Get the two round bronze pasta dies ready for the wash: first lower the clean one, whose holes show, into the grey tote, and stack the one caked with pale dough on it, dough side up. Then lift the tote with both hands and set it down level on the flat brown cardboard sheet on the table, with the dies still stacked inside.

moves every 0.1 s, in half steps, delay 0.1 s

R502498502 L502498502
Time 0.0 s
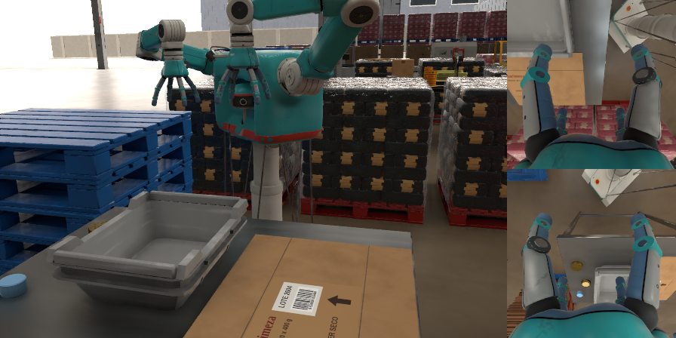C516 R441544617500600500547500412126t500427623i572500623m500572623r428500623e409501681 L495535549499600500453500588126t500573623i573500623m500427623r427500623e567477548

hold
R500496500 L502496500
R500496500e502504500 L500496500e500506502
Re502506500 Le500512504
Re504508500 Le501514506
Re504510500 Le501514506
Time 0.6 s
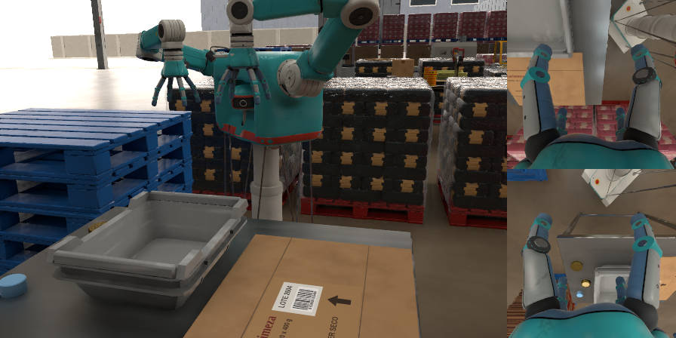C516 R441544616500600500547500412126t500427623i572500623m500572623r428500623e410502681 L494535549499600500453500588126t500573623i573500623m500427623r427500623e567479548

Re504512500 Le501518506
Re506512499 Le501520508
Re508514499 Le499522510
R502496502e508516499 Le499524510
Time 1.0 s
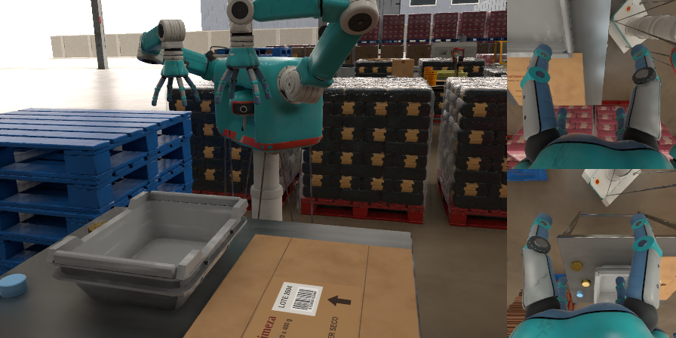C516 R441544616500600500547500412126t500427623i572500623m500572623r428500623e411505681 L494535549499600500453500588126t500573623i573500623m500427623r427500623e567484550

Re508518499 Le497526510
Re510520499 Le497526512
R500496500e510520499 L502496500e495528513
Re512520499 Le495528513
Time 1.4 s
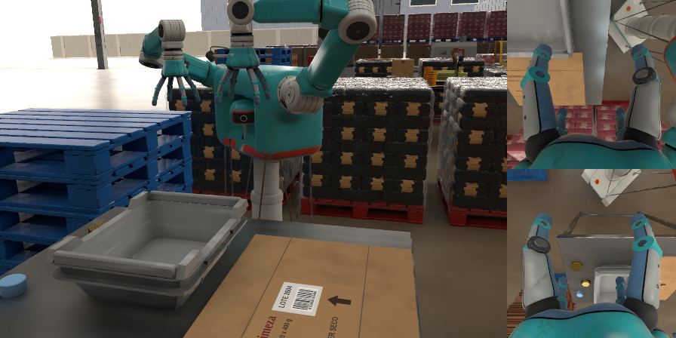C516 R441544617500600500547500412126t500427623i572500623m500572623r428500623e412508681 L495534549499600500453500588126t500573623i573500623m500427623r427500623e567488552

Re512520499 Le493528513
Re512520497 Le493528513
Re512520497 Le493526513
Re512520497 Le491526513
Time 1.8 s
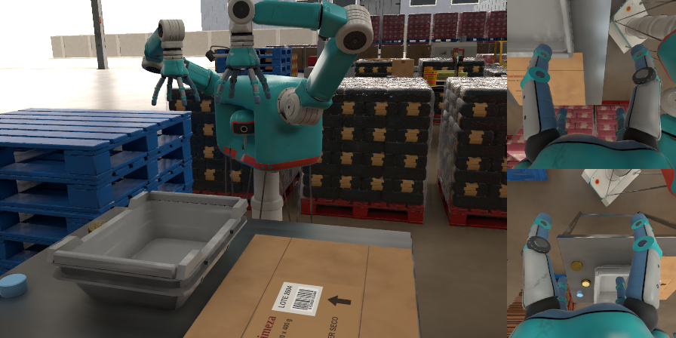C516 R441543616500600500547500412126t500427623i572500623m500572623r428500623e416514680 L495534549499600500453500588126t500573623i573500623m500427623r427500623e566496556

Re514520496 L500498502e491526513
Re514520496 Le489528513
Re514520496 Le489528513
Re514520496 Le489528513
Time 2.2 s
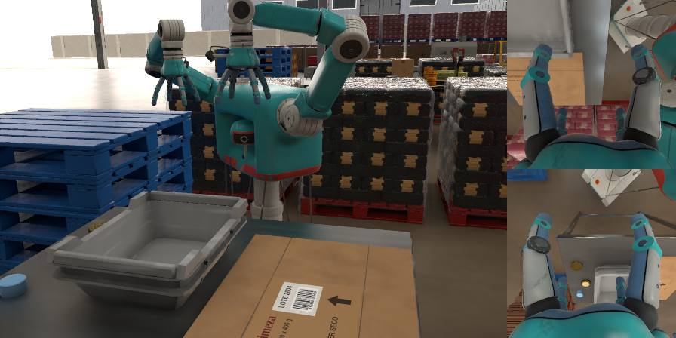C516 R441543616500600500547500412126t500427623i572500623m500572623r428500623e419518680 L495534549499600500453500588126t500573623i573500623m500427623r427500623e564502558

Re516520496 L500498500e489528511
Re516520496 Le487528512
Re516520496 Le487528512
Re518518496 Le488528514
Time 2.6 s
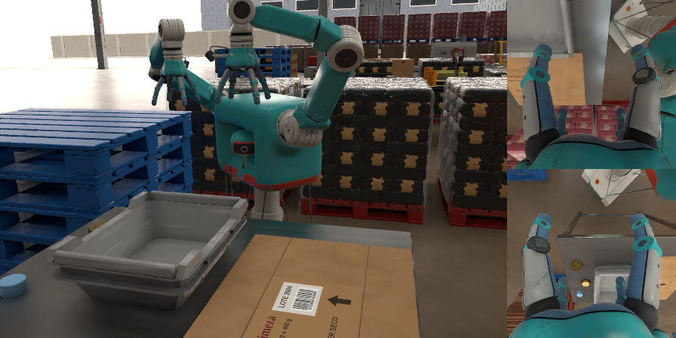C516 R441543616500600500547500412126t500427623i572500623m500572623r428500623e421521679 L494534549499600500453500588126t500573623i573500623m500427623r427500623e562506560

Re516512500 Le489524511
R502500502e514504502 Le491518507
Re510502503 L500500500e493512505
Le494510503
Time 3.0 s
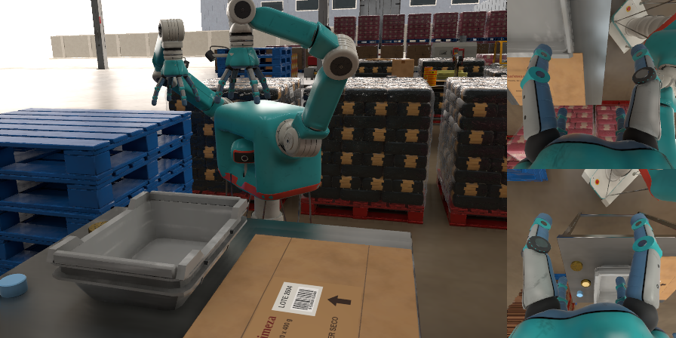C516 R441543617500600500547500412126t500427623i572500623m500572623r428500623e425524679 L494534549499600500453500588126t500573623i573500623m500427623r427500623e559511563

hold
hold
hold
hold
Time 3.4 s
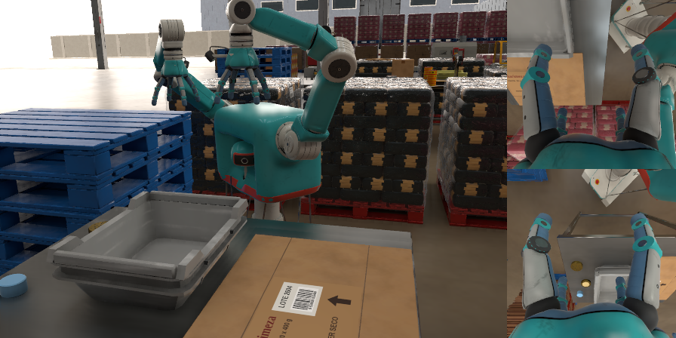C516 R441543617500600500547500412126t500427623i572500623m500572623r428500623e426524679 L494534549499600500453500588126t500573623i573500623m500427623r427500623e558512563

Lt500501500i501500500m500499500r499500500
Lt500509496i509500496m500491496r491500496
L502498502t500520488i520500488m500480488r480500488
Lt500527480i527500480m500473480r473500480
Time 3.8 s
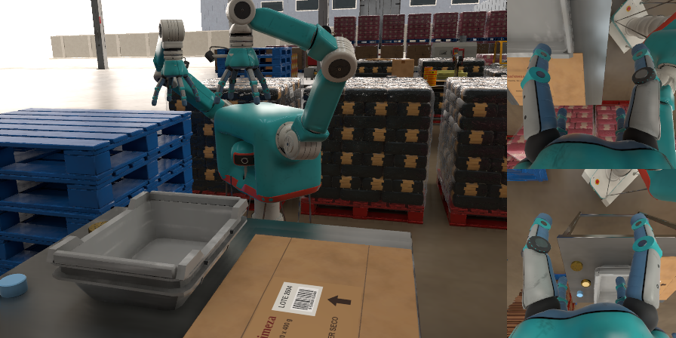C516 R441544617500600500547500412126t500427623i572500623m500572623r428500623e426524679 L494535549499600500453500588126t500578621i577500621m500423621r423500621e559512563

Lt500523480i524500479m500476479r476500479
Lt500514486
hold
hold
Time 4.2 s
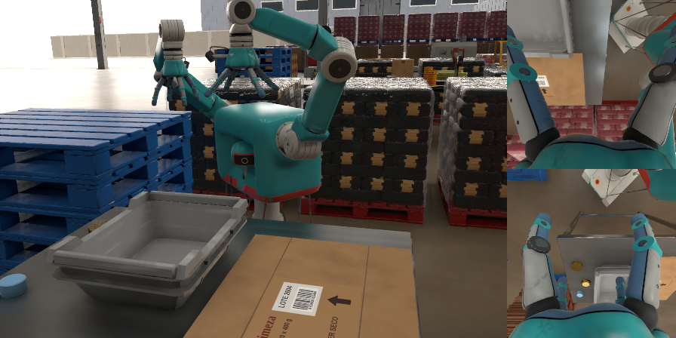C516 R441544617500600500547500412126t500427623i572500623m500572623r428500623e426524679 L495535549499600500453500588126t500601603i602500603m500398603r398500603e559512563

hold
Ri501500500r499500500
Ri506500497r494500497
Ri512500494r488500494
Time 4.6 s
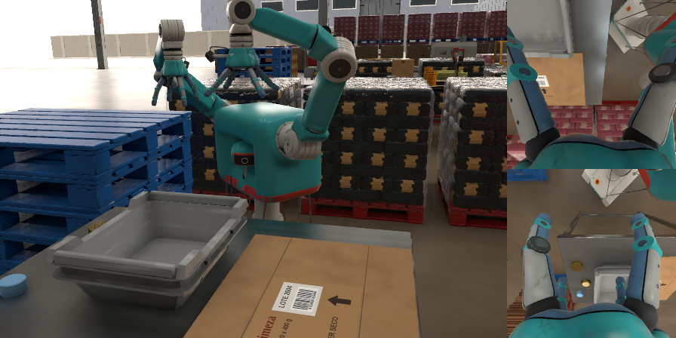C516 R441544617500600500547500412126t500427623i573500623m500572623r427500623e426524679 L495535549499600500453500588126t500605599i602500603m500398603r398500603e559513563

Ri515500491r485500491
Ri515500491r485500491
Ri513500491r487500491
Ri509500493r491500493
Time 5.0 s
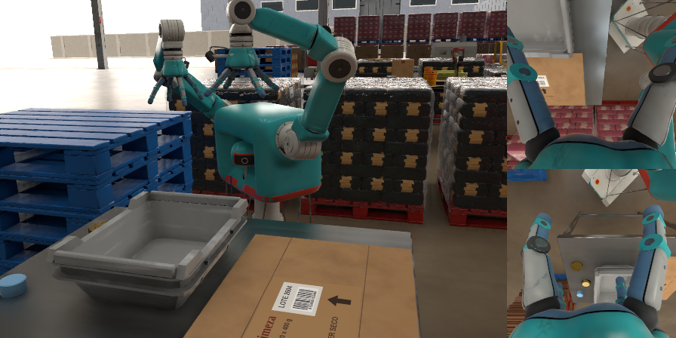C516 R441544617500600500547500412126t500427623i589500614m500572623r411500614e426524679 L495535549499600500453500588126t500605599i602500603m500398603r398500603e559513563

hold
Ri502500498r498500498
Ri503500497r497500497
L502498498500498502500
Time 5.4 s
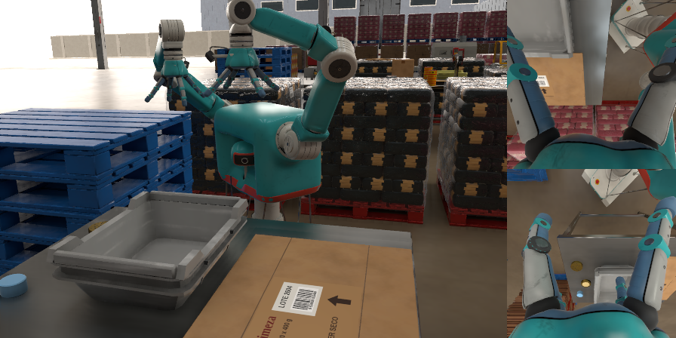C516 R441544617500600500547500412126t500427623i594500611m500572623r406500611e426524679 L494535549499600500453500588126t500605599i602500603m500398603r398500603e559513563

L505498491500494504500
Ri502500498 L510498483501492508500
L513500474503488510500
L516502466504484514500e521520489
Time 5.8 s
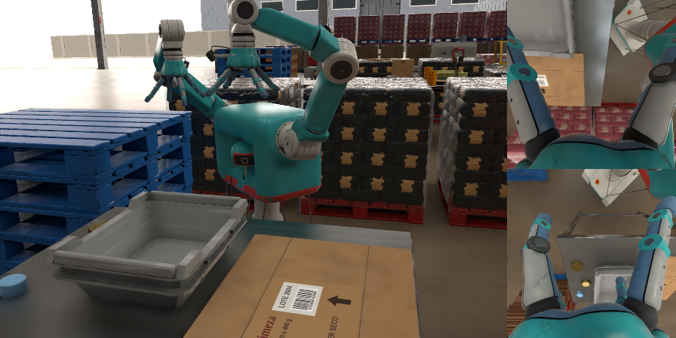C516 R441544617500600500547500412126t500427623i594500611m500572623r406500611e426524679 L496535546495600501449497586126t500605599i602500603m500398603r398500603e561515561

L517504458504482518500e527524487
Ri502500498 L516506452506478519500e530528478
R502496500 L518510446510476519500e531532470
L515518440511474521500e530540466
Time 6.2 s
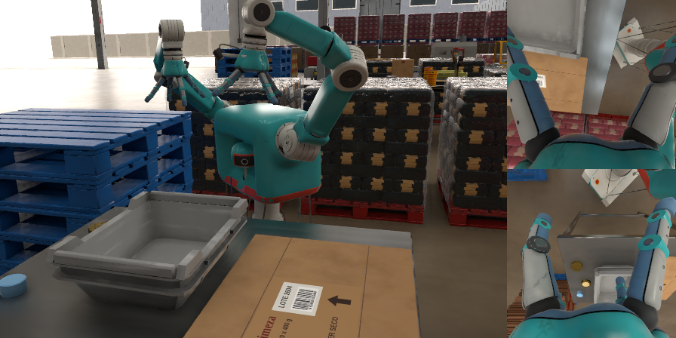C516 R441544617500600500547500412126t500427623i593500611m500572623r406500611e426525679 L498536538484599503439488578126t500605599i602500603m500398603r398500603e566519558

Ri502500498 L511526436513474523500e530548464
L505534437515474522500
Ri502500498 L496540436518472520500
Ri502500498 L487548437520474520500e509560453
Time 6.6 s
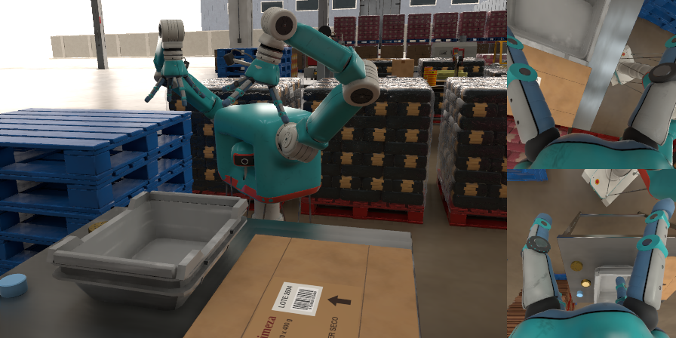C516 R441544616500600500547500412126t500427623i592500612m500572623r406500610e426525679 L500543523465593509428467560126t500605599i602500603m500398603r398500603e572532548

Ri502500498 L473554441520476518500e498564450
L456560449520478516500e486562449
L441564457522480514500e474560451
L424564469521484510500e458556453
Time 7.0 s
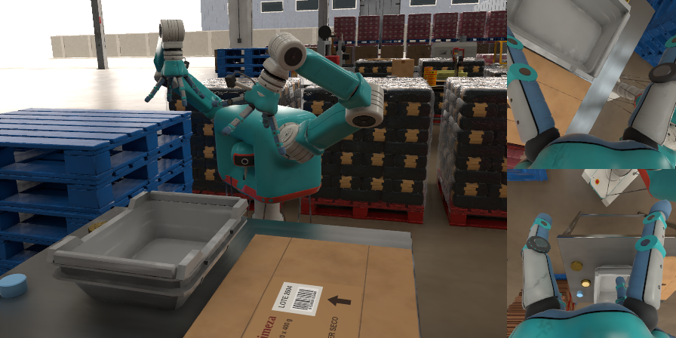C516 R441544616500600500547500412126t500427623i590500614m500572623r406500610e426525679 L492556510451586516424449540126t500605599i602500603m500398603r398500603e570546537

Ri504500497 L409564483519488508500e448546456
L397560496517490504500e439538461
L387552511512492501500e425530465
Ri503500497 L380546526508494499500e418520471
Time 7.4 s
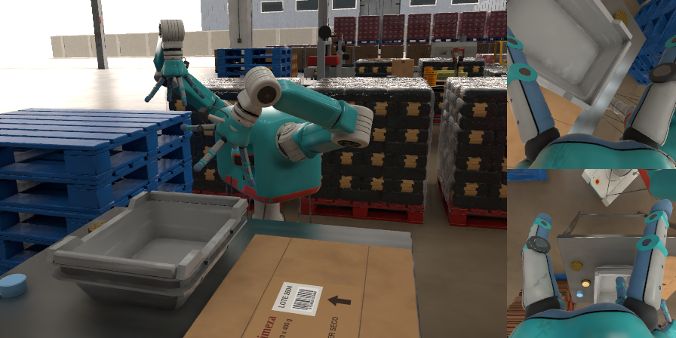C516 R441544616500600500547500412126t500427623i592500612m500572623r406500610e426525679 L471570507446581524423441525126t500605599i602500603m500398603r398500603e556555528

Ri503500497 L378538539504496498500e413508480
Ri503500497 L379530551e412496488
L382520560496500496500e409486497
L389512565491500495500e410476507
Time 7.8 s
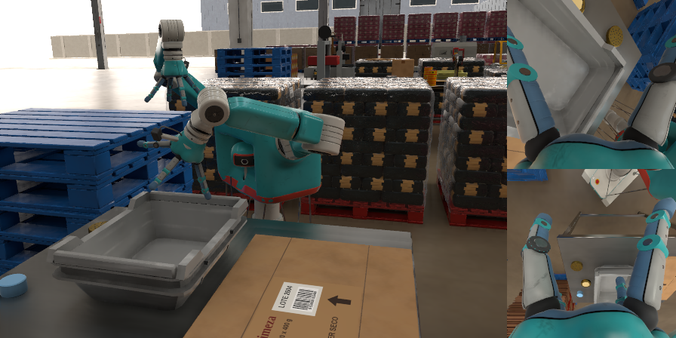C516 R441544616500600500547500412126t500427623i593500612m500572623r406500610e426525679 L444578516447581525421442522126t500605599i602500603m500398603r398500603e536554525

L397506569487500495500e413464516
L407500567482500498500e422458523
L419494566480500498500e427456529
L429490563478500499500e434454534
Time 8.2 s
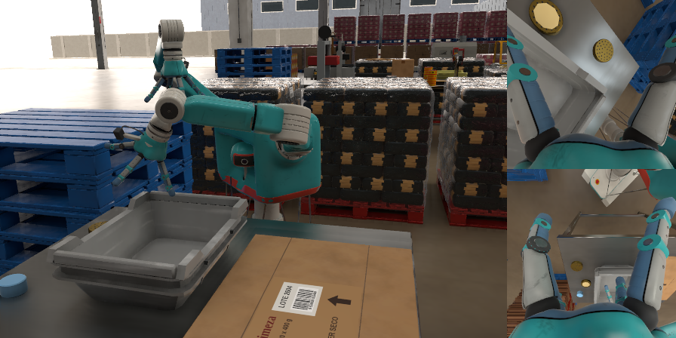C516 R441544616500600500547500412126t500427623i593500611m500572623r406500610e426525679 L424580529450585517420447527126t500605599i602500603m500398603r398500603e521548528

L438486556476498501500e442452539
L445482549476498503500e451450542
L455478542476500503500e459452543
L462476537476500505500e467454542
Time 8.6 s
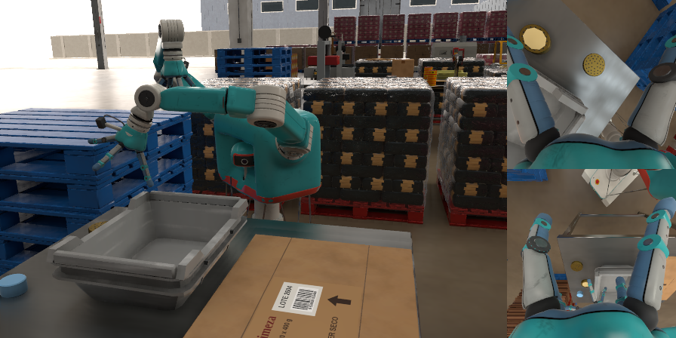C516 R441544616500600500547500412126t500427623i593500611m500572623r406500610e426525679 L408577542450587500419453537126t500605599i602500603m500398603r398500603e506535539

L469476530478498505500e473460541
L475476525480498504500e478464539
L480476518483498506500e484470532
L486478516487498506500e489474527
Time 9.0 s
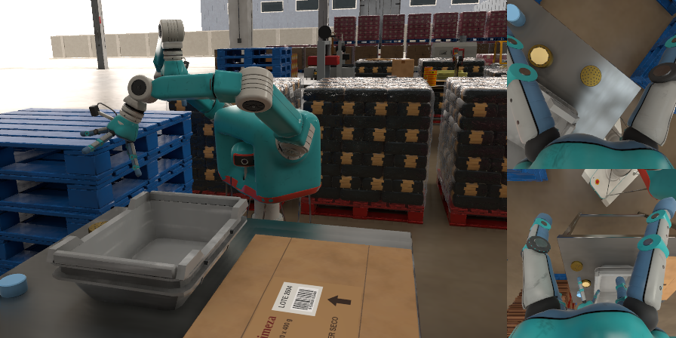C516 R441544616500600500547500412126t500427623i593500611m500572623r406500610e426525679 L401573547448584487420457542126t500605599i602500603m500398603r398500603e502529545

L491484511488500503500e491480523
L493486509492500503500e494486517
L496490504
L500494502498500500500
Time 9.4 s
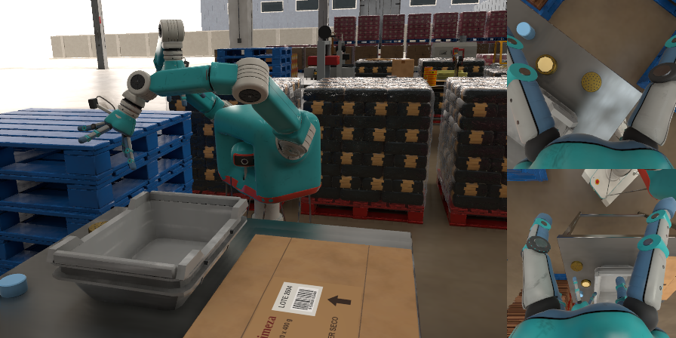C516 R441544616500600500547500412126t500427623i593500611m500572623r406500610e426525679 L398569550445581480421458546126t500605599i602500603m500398603r398500603e500524551

hold
hold
hold
hold
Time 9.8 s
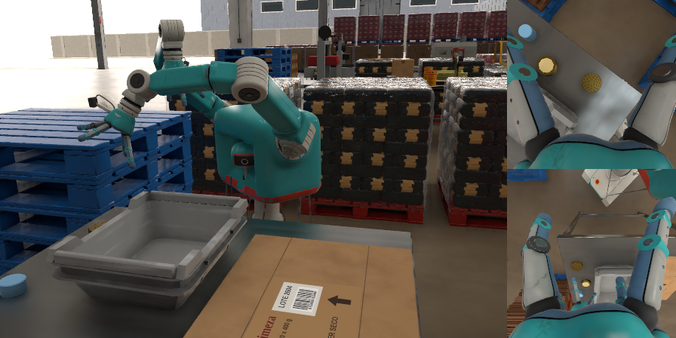C516 R441544616500600500547500412126t500427623i593500611m500572623r406500610e426525679 L398569550445581479421459546126t500605599i602500602m500398602r398500602e500524551

L504496502
hold
hold
hold
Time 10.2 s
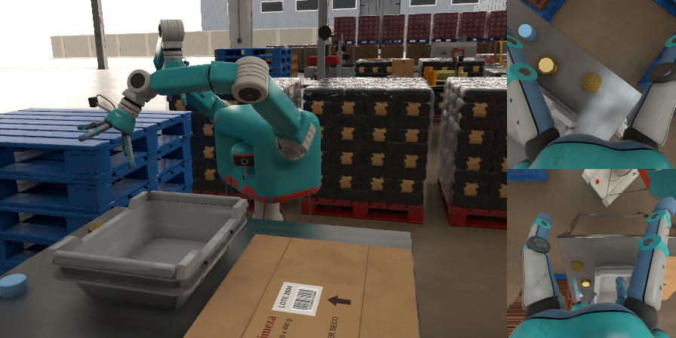C516 R441544616500600500547500412126t500427623i593500611m500572623r406500610e426525679 L398569550445581479421459546126t500605599i602500602m500398602r398500602e500524551

L496518498t500494506i495500505m500505505r505500505
L489544495t500492508i501500500m500499500r499500500
L481570492t500496505i494500506m500506506r506500506
L477584491t500502498i500500499m500500499r500500499
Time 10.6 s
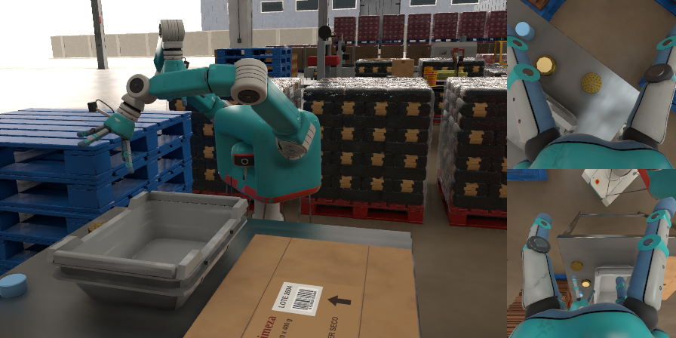C516 R441544616500600500547500412126t500427623i593500611m500572623r406500610e426525679 L397574549445581479421459546126t500598607i598500606m500402606r402500606e498525550

L475592491t500499500i501500499m500499499r499500499
L475592491t500497503i493500506m500507506r507500506
L479582492t500500499i502500498m500498498r498500498e466536502
L481568494t500499499i504500496m500496496r496500496e470532504
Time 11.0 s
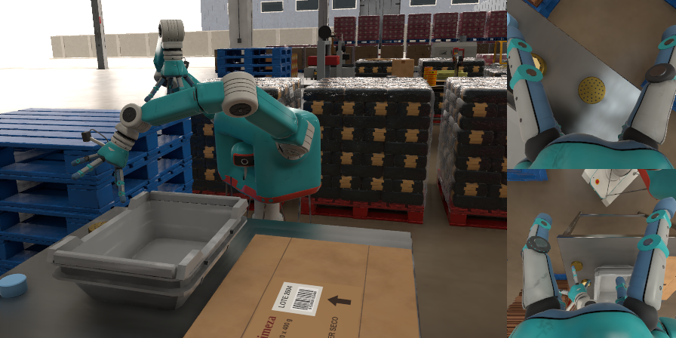C516 R441544616500600500547500412126t500427623i593500611m500572623r406500610e426525679 L391596547445581479421459546126t500596609i594500611m500406611r406500611e489536549

L487546495t500500498e478524503
L494528497t500497501i505500495m500495495r495500495
L498512500
Lt500499501
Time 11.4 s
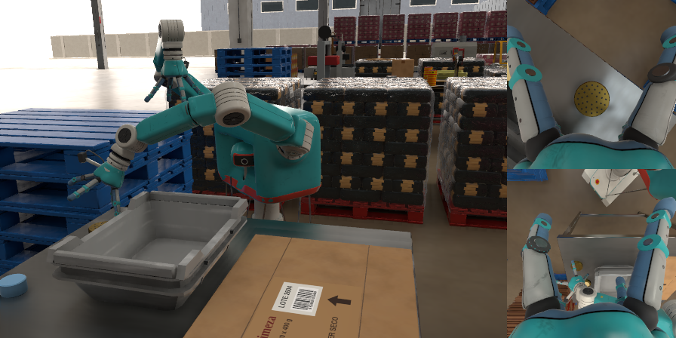C516 R441544616500600500547500412126t500427623i593500611m500572623r406500610e426525679 L388606546445581479421459546126t500595607i597500608m500403608r403500608e486539550

Li503500497m500497497r497500497
Lt500499501i506500494m500494494r494500494
Lt500491506i496500504m500504504r504500504
L502496500t500500499i502500498m500498498r498500498
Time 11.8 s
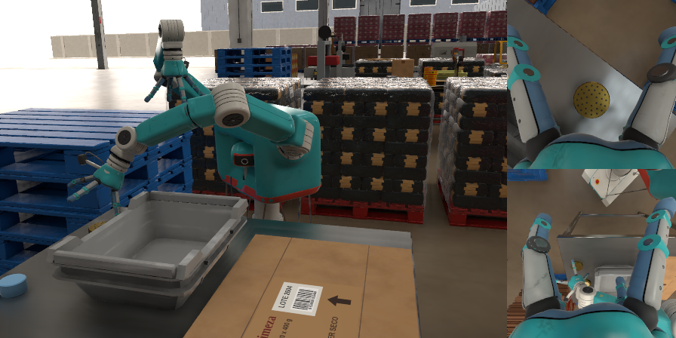C516 R441544616500600500547500412126t500427623i593500611m500572623r406500610e426525679 L388606546445581479422459546126t500594609i600500605m500400605r400500605e486540550

Lt500502498i499500500m500501500r501500500
L502494500i501500499m500499499
Lt500502499i498500501m500502501r501500501
L502496500t500498503i497500503m500503503r503500503
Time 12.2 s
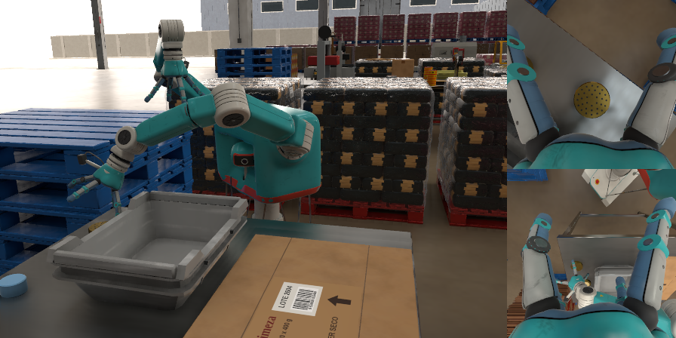C516 R441544616500600500547500412126t500427623i593500611m500572623r406500610e426525679 L388606546445581479421459546126t500594608i599500606m500401606r403500607e486539550

Lt500490507i487500510m500513510r513500510
Lt500500499i499500500m500501500r500500499
L500506500t500494503i490500506m500509506r508500505
L498520498t500494505i499500499m500501499r501500499
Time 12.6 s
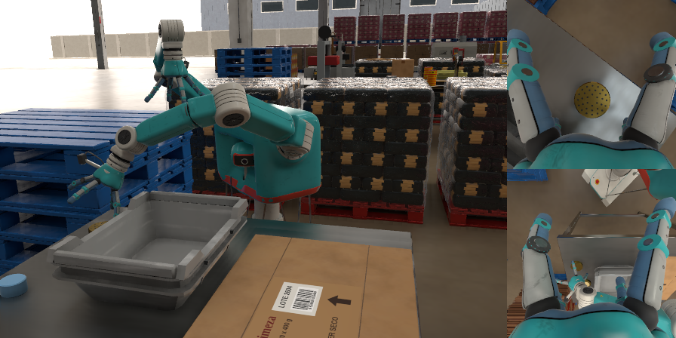C516 R441544616500600500547500412126t500427623i593500611m500572623r406500610e426525679 L388606545445581479422459546126t500588612i591500612m500409612r409500613e486540550

L496534498t500491507i490500506m500510506r510500506
L494540499t500491507i488500508m500509506r510500507
L494534499t500490507i488500508m500512508r512500508
L498524498t500490505i489500507m500512507r512500507
